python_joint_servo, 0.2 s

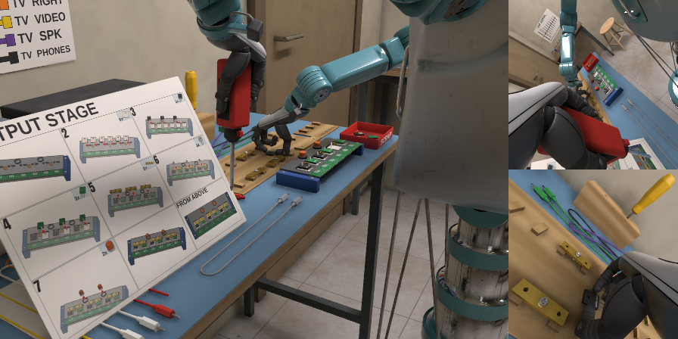R joints 62 18 -88 78 22 -59 72, 552 -59 2, 2 0 -100, 99 10 2, 13, tips 17 27 106, 17 67 108, 7 44 75. L joints 43 101 -42 133 118 -50 -58, 327 303 247, 17 3 -99, -18 98 0, 35, tips 2 -13 123, 22 -61 125, 3 -66 126. Torso joints 343. Base. Camera -214 893 453, 61 -70 -37, -76 -65 -1
right.servo_j([1.077, 0.321, -1.527, 1.358, 0.386, -1.023, 1.258])
right.gripper.move(0.013)
right.move_thumb(0.017, 0.027, 0.106)
right.move_index(0.017, 0.067, 0.108)
right.move_middle(0.007, 0.044, 0.075)
left.servo_j([0.744, 1.758, -0.732, 2.318, 2.062, -0.870, -1.019])
left.gripper.move(0.035)
left.move_thumb(0.002, -0.013, 0.123)
left.move_index(0.022, -0.061, 0.125)
left.move_middle(0.003, -0.066, 0.126)
torso.move(0.343)
base.move(0.000, 0.000, 0.000)

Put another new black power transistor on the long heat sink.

right.servo_j([1.076, 0.321, -1.527, 1.356, 0.385, -1.022, 1.258])
right.gripper.move(0.008)
right.move_thumb(0.018, 0.032, 0.106)
right.move_index(0.018, 0.061, 0.107)
right.move_middle(0.007, 0.044, 0.074)
left.servo_j([0.745, 1.760, -0.729, 2.320, 2.063, -0.871, -1.017])
left.gripper.move(0.020)
left.move_thumb(0.007, -0.039, 0.119)
left.move_index(0.021, -0.049, 0.120)
left.move_middle(0.003, -0.057, 0.122)
